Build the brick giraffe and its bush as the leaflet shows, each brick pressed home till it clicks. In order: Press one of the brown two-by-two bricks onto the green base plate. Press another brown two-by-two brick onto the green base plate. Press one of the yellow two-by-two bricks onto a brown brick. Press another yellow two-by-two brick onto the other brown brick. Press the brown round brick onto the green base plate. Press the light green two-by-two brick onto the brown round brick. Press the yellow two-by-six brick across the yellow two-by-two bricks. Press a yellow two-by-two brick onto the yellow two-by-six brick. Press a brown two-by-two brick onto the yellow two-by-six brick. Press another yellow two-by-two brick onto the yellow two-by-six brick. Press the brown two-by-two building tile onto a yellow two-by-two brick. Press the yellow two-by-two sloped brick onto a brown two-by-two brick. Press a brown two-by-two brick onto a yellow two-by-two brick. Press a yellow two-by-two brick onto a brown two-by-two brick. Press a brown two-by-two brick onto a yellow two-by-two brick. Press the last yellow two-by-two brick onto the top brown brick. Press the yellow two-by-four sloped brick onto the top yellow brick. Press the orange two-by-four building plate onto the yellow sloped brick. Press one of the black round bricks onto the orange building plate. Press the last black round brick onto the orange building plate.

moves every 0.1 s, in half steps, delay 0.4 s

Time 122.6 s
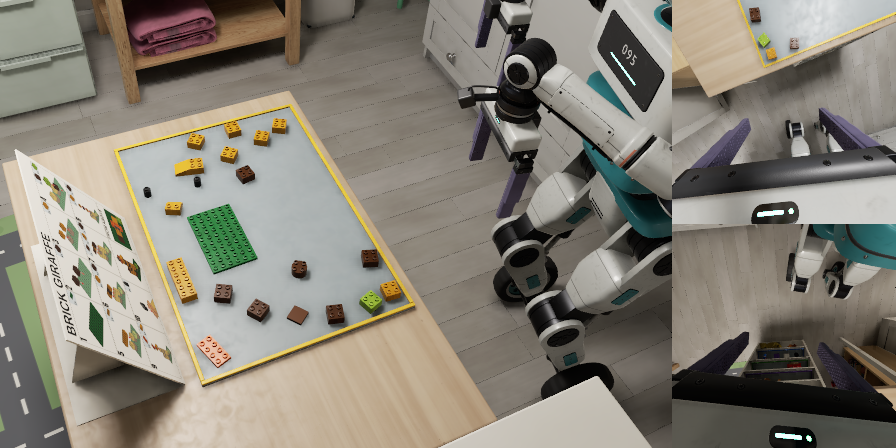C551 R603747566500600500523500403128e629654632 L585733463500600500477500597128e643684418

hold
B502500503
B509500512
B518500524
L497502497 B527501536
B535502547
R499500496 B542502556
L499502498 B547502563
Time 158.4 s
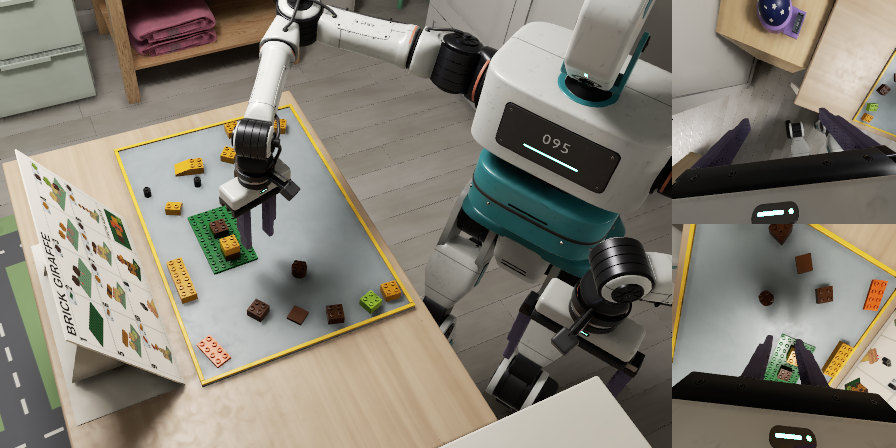C551 R487781463499600501433500426041e497703536 L596734369500600500418500558128e669684374

R607510475501446497500e493488437
R607510473501446497500e493490431
R605512474499446498500e499494421
R597512476499450498500e502496420
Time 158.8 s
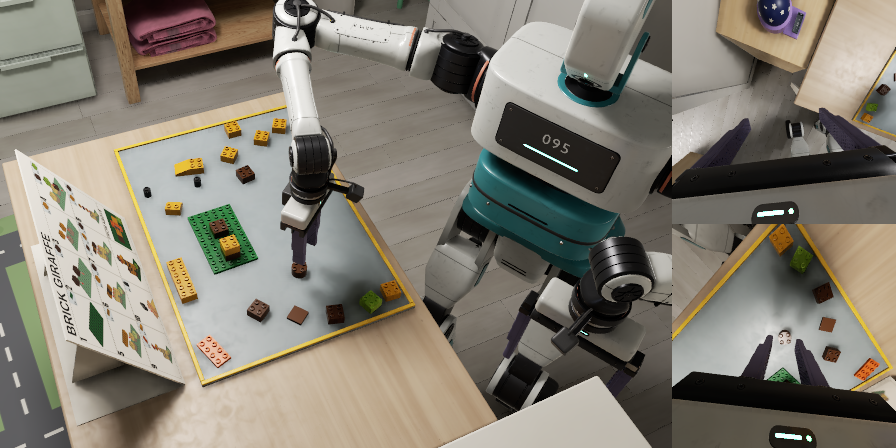C551 R511783458499600500469500405041e495702528 L596733369500600500418500558128e669684374

R586514480499456498500
R566516484499464498500
R548516487499474498500
R529516493499486498500
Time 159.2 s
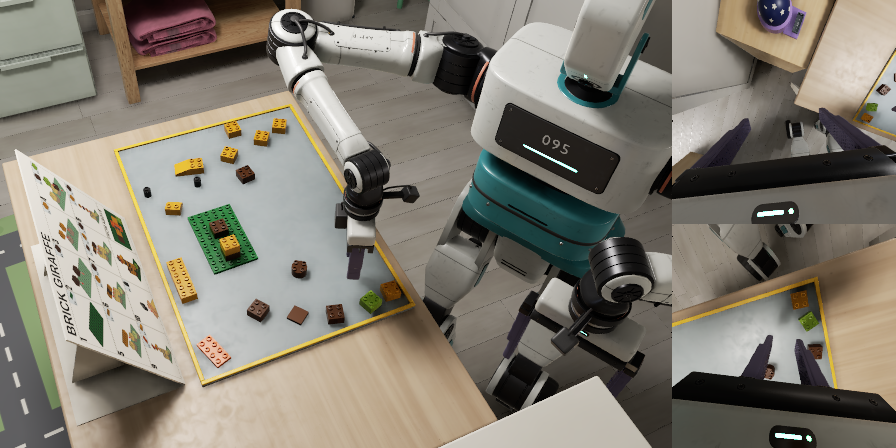C551 R531785453499600501506501400041e495701515 L596733369500600500418500558128e669684374

R513514496500494500500
R504508499
hold
hold
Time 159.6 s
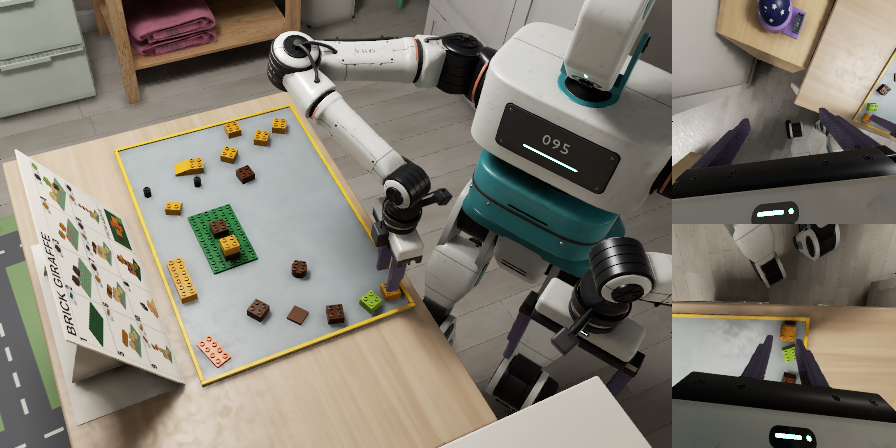C551 R548789449500600500535501406041e496702499 L596733369500600500418500558128e669684374

hold
hold
R498510501
R499520503
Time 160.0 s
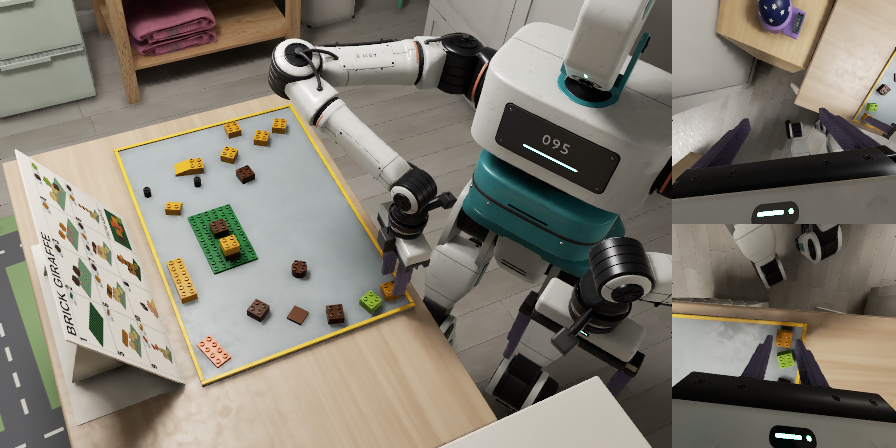C551 R549790449499600501536501407041e497702498 L596733370500600500418500558128e669684374

R499530503
R500534500
R499526498
R500514500
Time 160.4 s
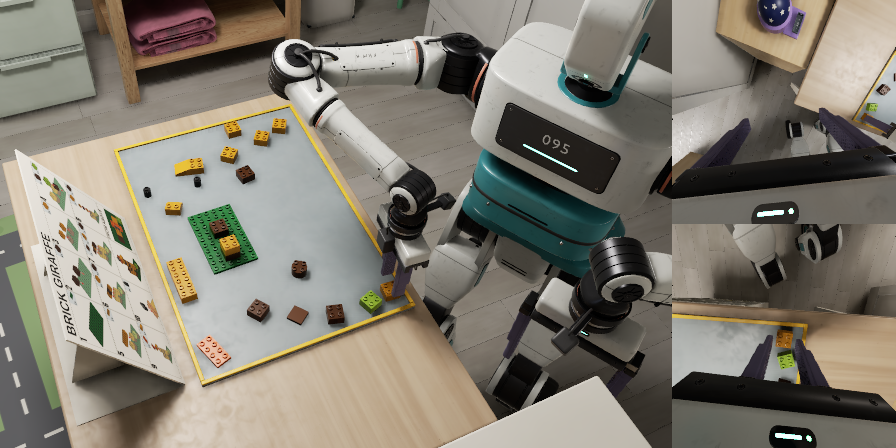C551 R548792449499600501536501407041e497703498 L596733369500600500418500558128e669684374

hold
hold
R500500500500498500478
hold
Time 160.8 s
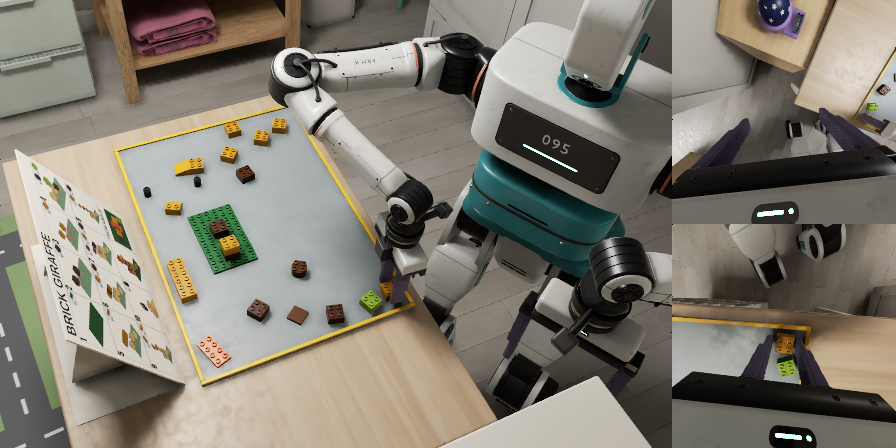C551 R548798449499600501536501407041e497707497 L596734369500600500418500558128e669684374

R500502500
hold
hold
hold
hold
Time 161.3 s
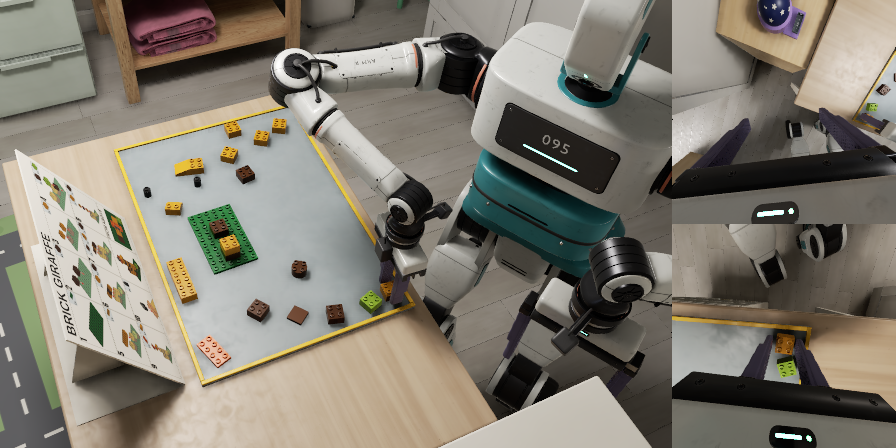C551 R548798449499600500537501407040e497707497 L596733369500600500418500558128e669684374

hold
R498484501500502500500
R492464502500504500500
R475446508500512500500e493470538
R453442519500522500500e490468564
R427458529500534500500e490480589
R408478535500544500500
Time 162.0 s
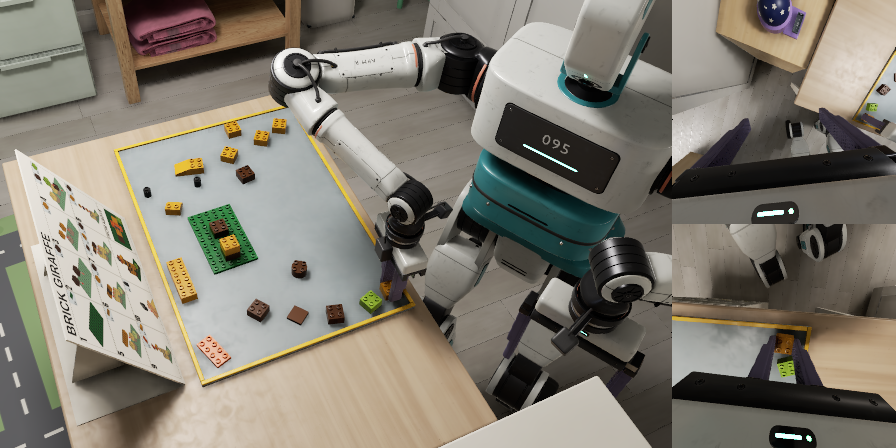C551 R548796449499600500536501407030e496705499 L596734369500600500418500558128e669684374

R400490537502548499500
R399494539503548501500
R397496538501548502500
R397496538501550502500
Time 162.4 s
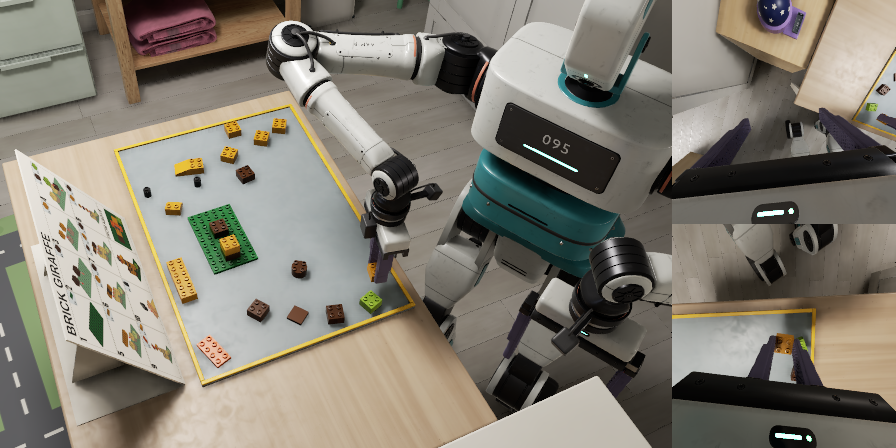C551 R538786453500600500520500402030e495701512 L596733369500600500418500558128e669684374

R399498538501550502500
R399498538501548502500
R397496538501548502500
R399496539501548502500
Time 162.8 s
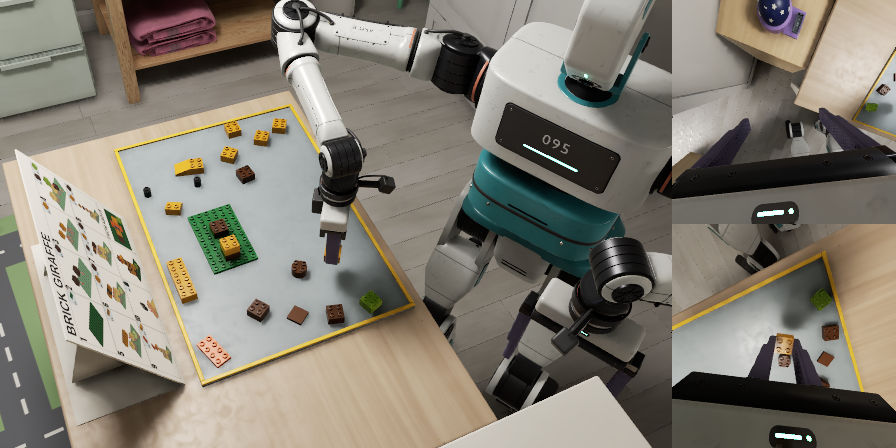C551 R516784461500600500483500401030e496703532 L596734369500600500418500558128e669684374

R399498539501548502500
R400498537501548502500e505498509
R406498533501544502500e503492501
R417500530501538502500
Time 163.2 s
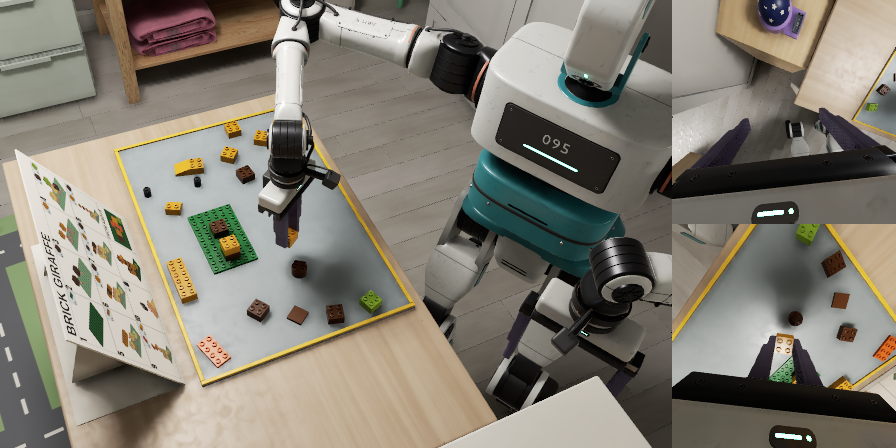C551 R493783470501600500448501415030e499706544 L596733369500600500418500558128e669684374

R434506524501530502500
R453512519501522502500
R471512509501514502500
R486512502
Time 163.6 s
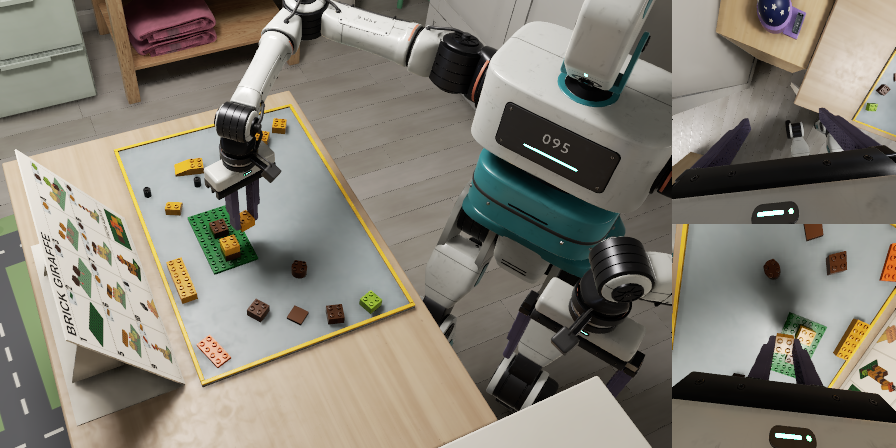C551 R469783479501600500419501442030e500706546 L596734370500600500418500558128e669684374

hold
hold
hold
hold
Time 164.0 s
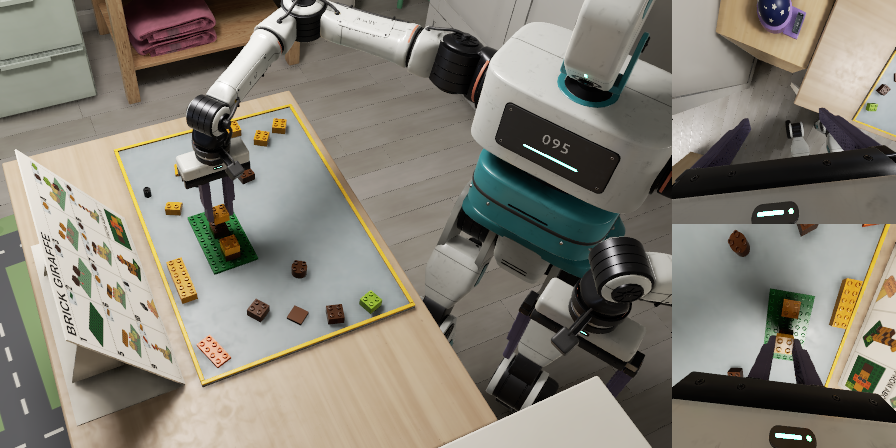C551 R460785482501600500411501454030e499706545 L596733370500600500418500558128e669684374

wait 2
R501500502500502500500
hold
R500500500
hold
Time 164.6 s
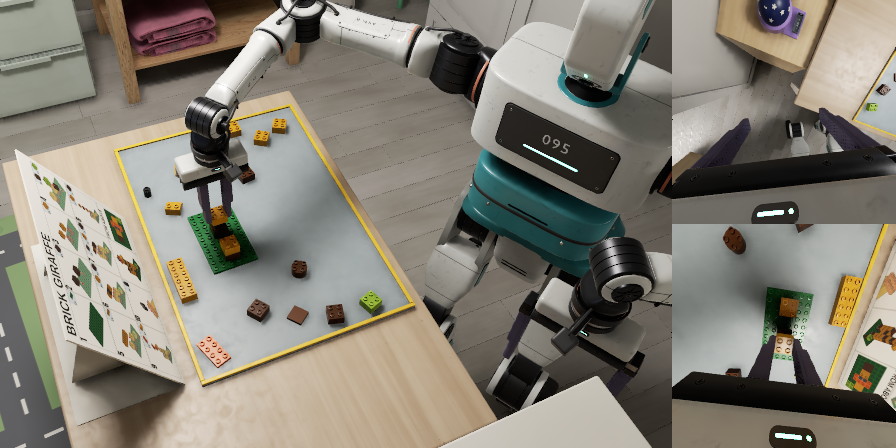C551 R460786482500600501411500454030e499706544 L596733369500600500418500558128e669684374

R500502500
R500510500
R501520502
R501522502
R500520500
R500518500
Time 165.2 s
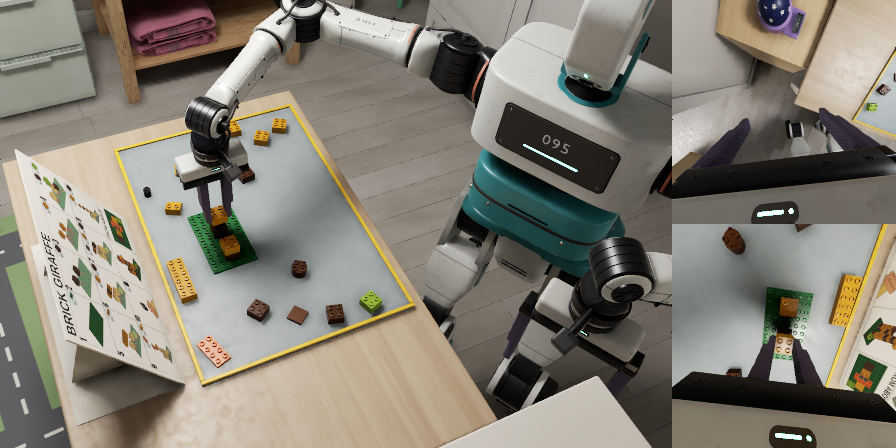C551 R460786482500600501411500455030e499706545 L596734369500600500418500558128e669684374

R500520500
R501522502
R501528502
R501526502
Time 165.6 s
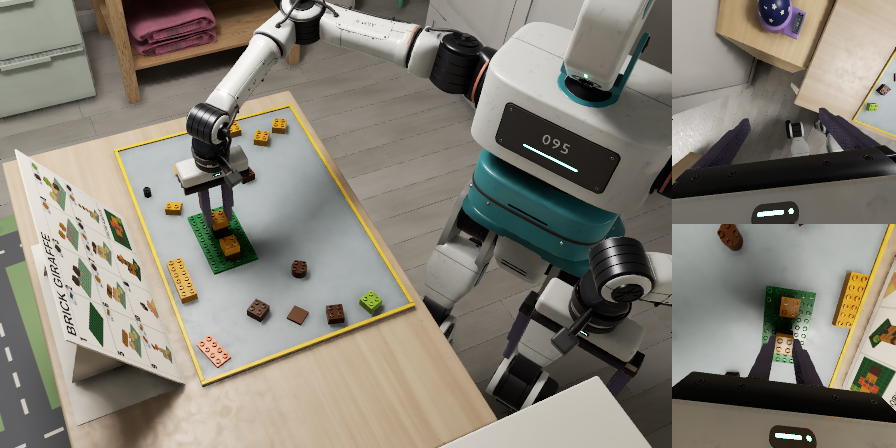C551 R460791482500600501411500455030e499707544 L596733370500600500418500558128e669684374

hold
hold
R501512502
R501502502499500498511
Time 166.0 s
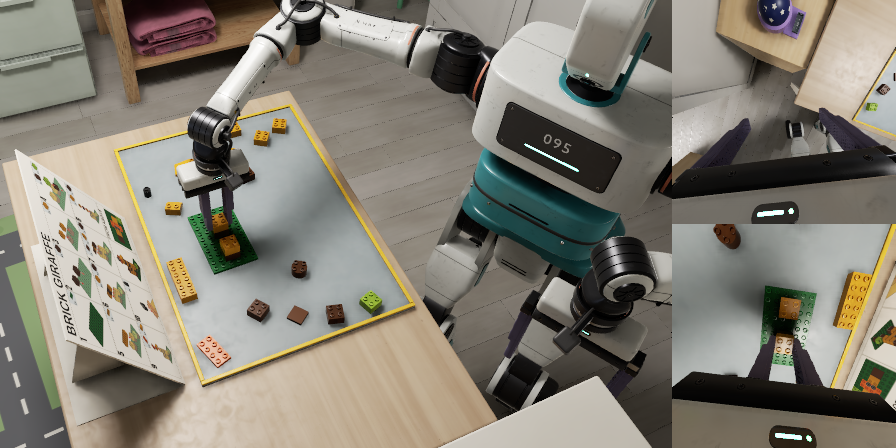C551 R460792482500600500411500455030e499707544 L596733370500600500418500558128e669684374

R501498502
hold
hold
hold
hold
